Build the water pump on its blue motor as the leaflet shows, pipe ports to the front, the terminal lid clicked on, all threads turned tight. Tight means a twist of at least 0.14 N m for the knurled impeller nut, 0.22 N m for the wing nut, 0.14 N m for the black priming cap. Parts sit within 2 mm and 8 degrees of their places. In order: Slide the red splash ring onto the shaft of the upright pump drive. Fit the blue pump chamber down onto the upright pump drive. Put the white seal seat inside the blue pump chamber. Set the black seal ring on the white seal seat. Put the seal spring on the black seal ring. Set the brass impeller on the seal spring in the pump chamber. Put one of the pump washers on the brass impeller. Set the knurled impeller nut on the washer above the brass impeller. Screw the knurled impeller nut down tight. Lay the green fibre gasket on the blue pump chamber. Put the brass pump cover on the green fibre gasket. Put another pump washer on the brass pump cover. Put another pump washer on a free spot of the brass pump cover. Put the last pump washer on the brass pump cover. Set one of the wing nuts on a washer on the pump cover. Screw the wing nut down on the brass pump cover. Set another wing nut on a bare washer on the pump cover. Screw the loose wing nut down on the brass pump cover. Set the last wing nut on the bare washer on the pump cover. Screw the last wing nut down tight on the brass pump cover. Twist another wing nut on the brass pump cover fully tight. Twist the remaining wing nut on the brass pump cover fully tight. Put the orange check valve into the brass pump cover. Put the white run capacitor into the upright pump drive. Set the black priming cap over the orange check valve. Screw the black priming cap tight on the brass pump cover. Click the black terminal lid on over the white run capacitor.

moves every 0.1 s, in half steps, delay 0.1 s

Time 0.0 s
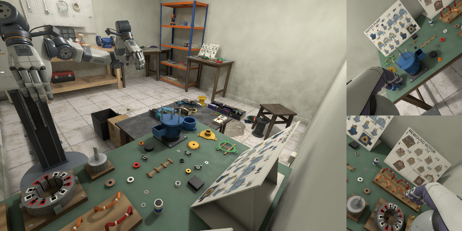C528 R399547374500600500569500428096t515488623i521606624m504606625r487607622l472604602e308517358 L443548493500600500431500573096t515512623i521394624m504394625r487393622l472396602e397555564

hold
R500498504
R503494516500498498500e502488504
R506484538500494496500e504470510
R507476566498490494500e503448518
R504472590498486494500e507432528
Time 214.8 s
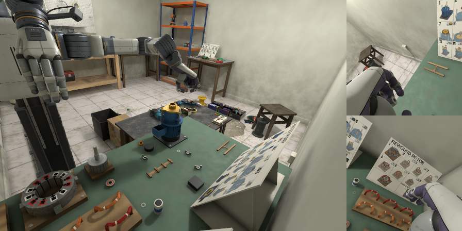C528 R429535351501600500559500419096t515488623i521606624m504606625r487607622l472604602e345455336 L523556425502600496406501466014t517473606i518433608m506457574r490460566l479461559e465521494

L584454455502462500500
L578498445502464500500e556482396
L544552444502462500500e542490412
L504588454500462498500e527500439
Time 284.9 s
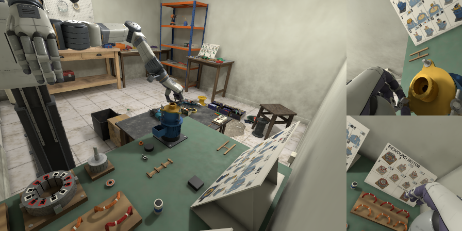C528 R429524351501600500559500419096t515488623i521606624m504606625r487607622l472604602e345445336 L508585448511599509404509527008t517471606i518439607m507456568r490459561l478459555e439505516

Lt498517505i497478506m500500504r500500502l500500502
Lt498518514i497474518m500500505r500501503
Lt499518516i498480516r500501503l500500502
Lt500512512i500490509m499500503r500500502
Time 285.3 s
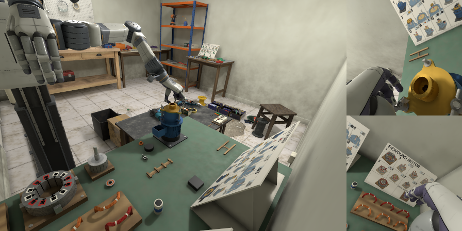C528 R429524351501600500559500419096t515488623i521606624m504606625r487607622l472604602e345445336 L508585448511599509404509527042t515490619i515411623m507456572r490460563l478459557e439505516

Lt501506505r500500502
Lt500503502l501501502
hold
Lt501505499r500500501l500501501
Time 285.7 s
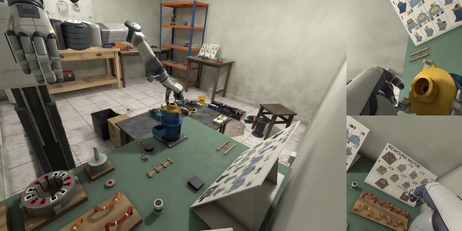C528 R429524351501600500559500419096t515488623i521606624m504606625r487607622l472604602e345445336 L508585448511599509404509527047t514494625i515409625m506456574r490460565l479460559e439505516

Lt502505499l500501501
hold
L500498500t500501500
L500496500t499499500m501501501
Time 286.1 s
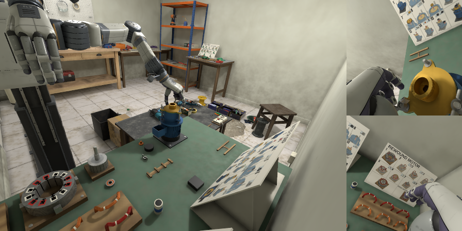C528 R429524351501600500559500419096t515488623i521606624m504606625r487607622l472604602e345445336 L508585448511599509404509527051t516499624i515409625m506456574r490460566l479461560e439505516

L500490500
L498486500
L496482502500500502500
L494482504498500504500
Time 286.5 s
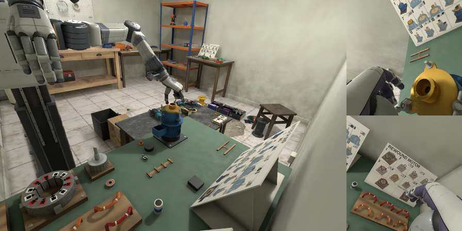C528 R429524351501600500559500419096t515488623i521606624m504606625r487607622l472604602e345445336 L508582448511599509404508527050t515498624i515409625m507457575r490460566l479461560e438505516

L492484504496500504500
L490488504496500504500
L488492503496500506500
L486498505494500508500
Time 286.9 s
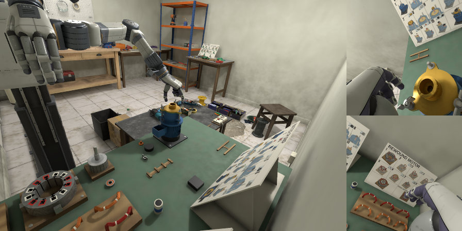C528 R429524351501600500559500419096t515488623i521606624m504606625r487607622l472604602e345445336 L506580449508599506404506527050t515498624i515409625m507457575r490460566l479461560e435503517

L484500505494500508500
L484502507494500508500e480498511
L484502507494500508500
L488504505494500508500
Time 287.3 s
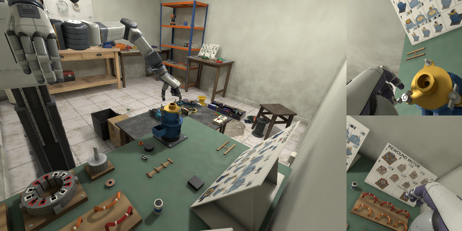C528 R429524351501600500559500419096t515488623i521606624m504606625r487607622l472604602e345445336 L502580450503600502404502527050t515498624i515409625m507457575r490460566l479461560e432502519

L490502504
L488502494498500502500
L479502477
L467500475
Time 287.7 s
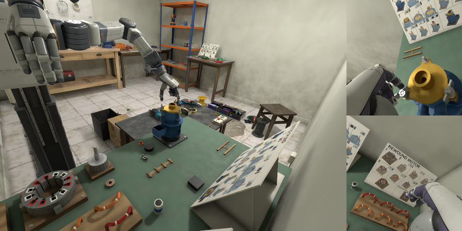C528 R429524351501600500559500419096t515488623i521606624m504606625r487607622l472604602e345445336 L500581448501600500404501527050t515498624i515409625m507457575r490460566l479461560e431502519

L454500490
L455500516500500502500
L466500537i500504501
L492500548i500505501
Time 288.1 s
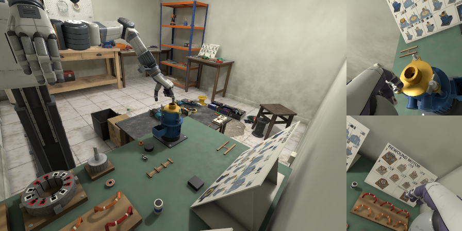C528 R429524351500600500559500419096t515488623i521606624m504606625r487607622l472604602e345445336 L492581450500600500404500527052t515498624i516405625m507457575r490460566l479461560e426501521

L520500545i499506501
L543500532e504494498
L554502508
L547502484
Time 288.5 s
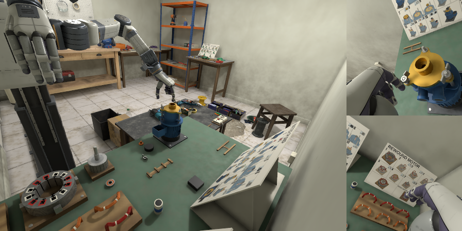C528 R429524351501600500559500419096t515488623i521606624m504606625r487607622l472604602e345445336 L497580455500600500404500527047t515498624i516414626m507457575r490460566l479461560e425499521

L532502463i499496499
L506502454i499494499
L480500451i500494499
L457500466i502496500
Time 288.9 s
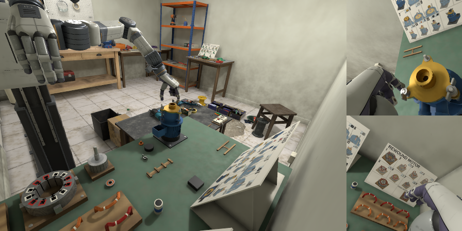C528 R430524351500600500559500419096t515488623i521606624m504606625r487607622l472604602e345445336 L500581449500600500404500526050t515498624i513408625m507457575r490460566l479461560e432501519

L446498490
L455498518
L474500541i502505501e451486518
L502502548i501507501e464488510
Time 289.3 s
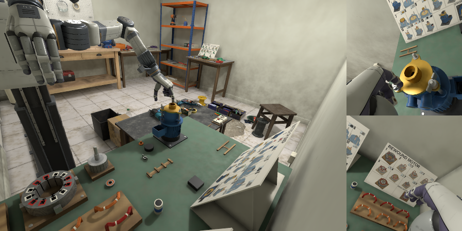C528 R429524350501600500559500419096t515488623i521606624m504606625r487607622l472604602e345445336 L492581450500600500404500527053t515498624i516403625m507457575r490460566l479461560e426500521

L528502543i500508501
L545500524i498506500
L552500502i498502500
L543502476i497498500
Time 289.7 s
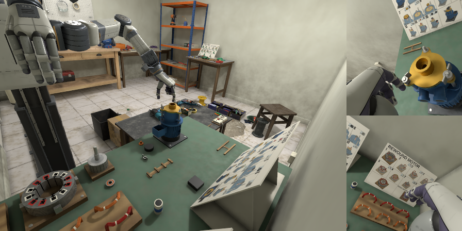C528 R429524351501600500559500419096t515488623i521606624m504606625r487607622l472604602e344445336 L498581455500600500404500527046t515498624i516416626m507457575r490460566l479461560e426498521

L526502459i498495500
L500502450i499492499
L472500453i501493499
L453498472
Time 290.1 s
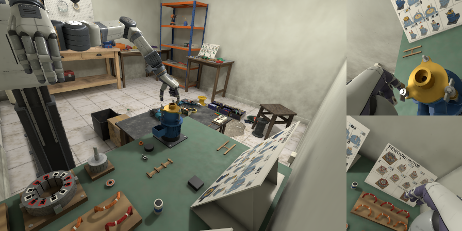C528 R430524351500600500559500419096t515488623i521606624m504606625r487607622l472604602e344445336 L499581448500600500404500526051t515498624i513407625m507457575r490460566l479461560e432501519

L446498500i503500500
L459498526i503503501e455496516
L482500545i502505501e453490516
L512500547i500507501e472486509
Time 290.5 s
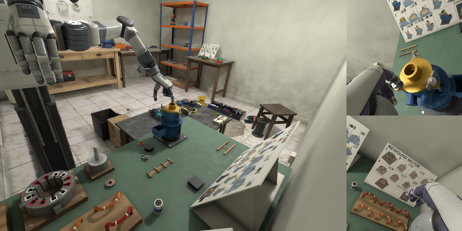C528 R429524351501600500559500419096t515488623i521606624m504606625r487607622l472604602e344445336 L492581451500600500404500527052t515498624i517404625m507457575r490460566l479461560e425500521

L536502540i499507501
L549502518
L552502492i498501500
L537502472i498497500
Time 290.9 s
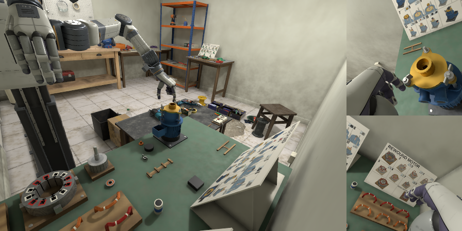C528 R429524351501600500559500419096t515488623i521606624m504606625r487607622l472604602e344445336 L499581455500600500404500527046t515498624i516416626m507457575r490460566l479461560e427498520

L518502455i498494499
L490500450i499492499
L464498456i501494499
L451498482i502497500
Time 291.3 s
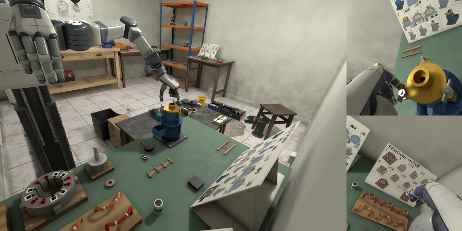C528 R430524351500600500559500419096t515488623i521606624m504606625r487607622l472604602e344445336 L499581448500600500404500526051t515498624i513406625m507457575r490460566l479461560e432500519

L450498510i503501501
L467500533i502504501
L490500548i501507501e457486514
L518500547i500508501
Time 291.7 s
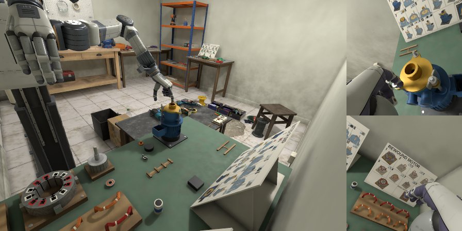C528 R429524351501600500559500419096t515488623i521606624m504606625r487607622l472604602e344445336 L492581451500600500404500527052t515498624i516405625m507457575r490460566l479461560e425498521

L541500534i499507501
L552502512i498504500
L551502486i498500500
L531502465i498496499
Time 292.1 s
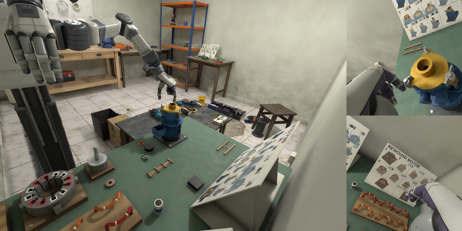C528 R429524351501600500559500419096t515488623i521606624m504606625r487607622l472604602e344445336 L499581455500600500404500527046t515498624i516417626m507457575r490460566l479461560e428497520

L508502452i499493499
L482500451i500492499
L461498464i502495500
L452498488
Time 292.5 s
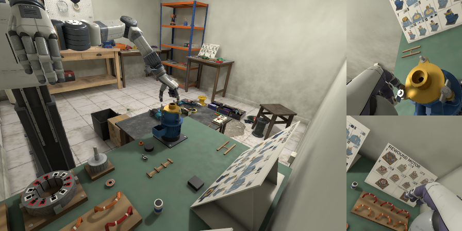C528 R430524351500600500559500419096t515488623i521606624m504606625r487607622l472604602e345445336 L498581448500600500404500526052t515498624i513405624m507457575r490460566l479461560e433499518

L458498510i503503501
L471500519i502507502
L485500513i502511502
L492500506i500515502
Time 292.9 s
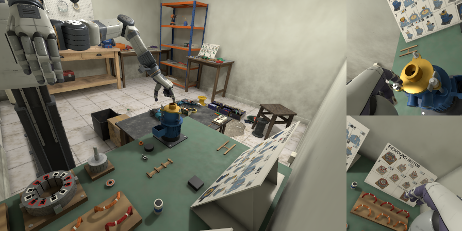C528 R430524351500600500559500419096t515488623i521606624m504606625r487607622l472604602e344445336 L493581449500600500404500527056t515498624i517397624m507457575r490460566l479461560e428498520

Li499518502
Li499519502
Li499520502
L496500502i499521502
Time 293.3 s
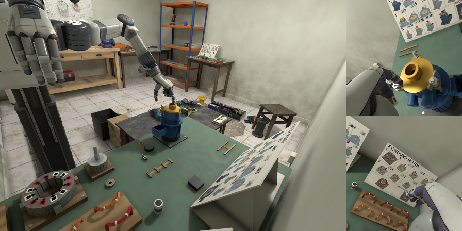C528 R430524350500600500559500419096t515488623i521606624m504606625r487607622l472604602e344445336 L493581449500600500404500527054t515498624i517401624m507457575r490460566l479461560e428498520

L506498498i498522502e508508496
L514496495i498521501e514512495
L516490495i498519500e510506498
L512484499e508496494
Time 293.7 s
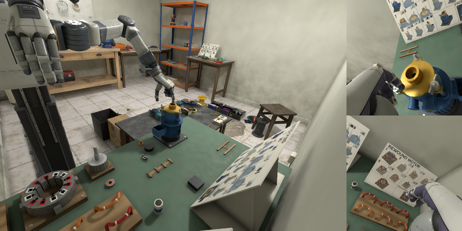C528 R430524351500600500559500419096t515488623i521606624m504606625r487607622l472604602e344445336 L495581448500600500404500527047t515498624i515415626m507457575r490460566l479461560e430499519

L510474508e496490498
L509472518i499506500
L515476533i499503500
L516488539i499497500
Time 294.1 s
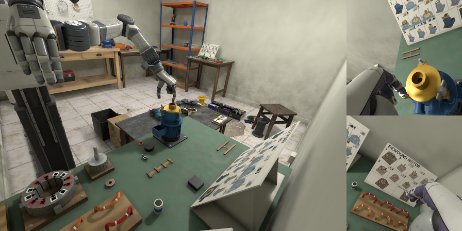C528 R429524351501600500559500419096t515488623i521606624m504606625r487607622l472604602e344445336 L497576450500600500404500527043t515498624i514422626m507457575r490460566l479461560e428497520

L515494525i500489500
Li501489500
L502500498i501492499
hold
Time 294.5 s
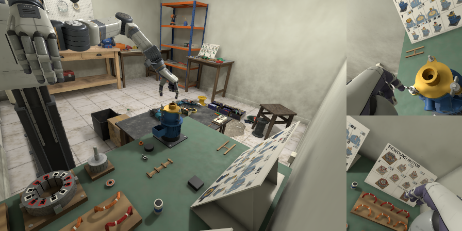C528 R429524351501600500559500419096t515488623i521606624m504606625r487607622l472604602e344445336 L499575453500600500404500527049t515498624i515411626m507457575r490460566l479461560e427495520

Lt500499500i500499499
L498490496500496500500t501494496i500508489
L495474486502490498500t502488488i501512482
L488470459502484498500t501488483i501510484
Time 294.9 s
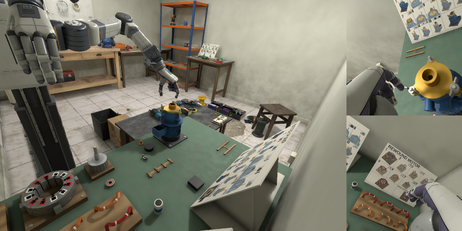C528 R429524351501600500559500419096t515488623i521606624m504606625r487607622l472604602e344445336 L499573453500600500403500524038t516491620i515419615m507457575r490460566l479461560e427495520

L477480431504478500500t500491486i501509492
L470502407504472500500t500490493i501510499
L466520397506466500500t501490498i501505500
L464536392506464500500t501496500i501505500
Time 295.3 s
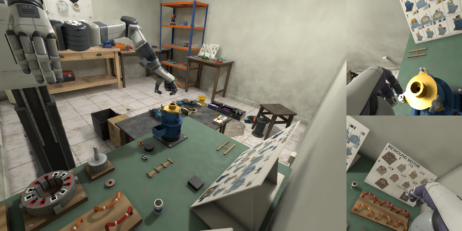C528 R429524351501600500559499419096t515488623i521606624m504606625r487607622l472604602e344445336 L493572437500600503400500506019t517478607i517430608m507457575r490460566l479461560e442501513

L462546392506464500500
L462556398506466500500t500501500
L464562402506466500500i500501500
L464570406506464500500t500497500
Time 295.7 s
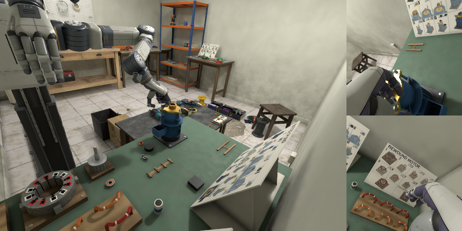C528 R429524351501600500559500419096t515488623i521606624m504606625r487607622l472604602e344445336 L486582417499600506401500483017t517477607i518432608m507457575r490460566l479461560e467512490

L464576410506464502500t500498499i500503499m499500499l500500499e576556347
L465582416506464502500t500494498i501507498m500500497r500500497l501500498e554556352
L469586423504464502500t500498499i500502499m500499499r499500500l500500499
L469596435504464502500t500500501i499497501m500499501l500500501
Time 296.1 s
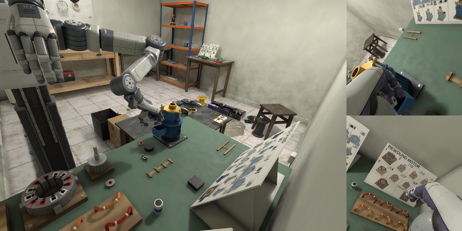C528 R429524351500600500559500419096t515488623i521606624m504606625r487607622l472604602e345445336 L480598400496600509409500459010t517472605i518437606m507457573r490460565l479461559e479523461

L472600447504466502500l500500501
L480596463504470502500t500501501r500500501
L485588477502474502500i500499500e491548440
L490572492502478502500
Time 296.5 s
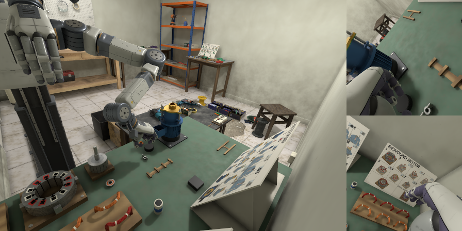C528 R429524351500600500559500419096t515488623i521606624m504606625r487607622l472604602e345445336 L475617392493599511419500441014t517473607i517432608m506456574r490460566l479461560e478536444

L492554500502486502500
L496534502500492500500
L498516502
L500504500
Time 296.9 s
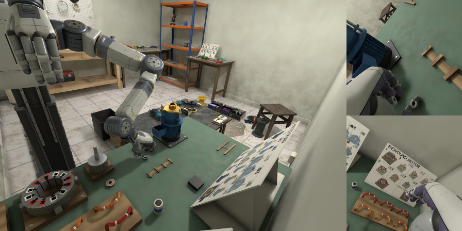C528 R429524351501600500559500419096t515488623i521606624m504606625r487607622l472604602e344445336 L474625392492599511424500435014t517473607i517432607m506456574r490460566l479461560e477540441

hold
hold
L506514496500504500500
L510528492500508500500
L506532494
